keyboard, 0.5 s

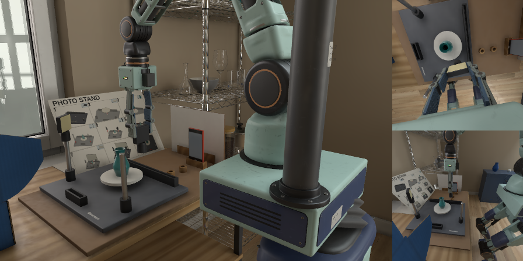R -168 234 901, -1 100 1, 58 0 81, 55. Base. Camera 1189, 0 26 97, 100 1 0

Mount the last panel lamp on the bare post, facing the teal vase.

> a13 r61 s109 e28 x13
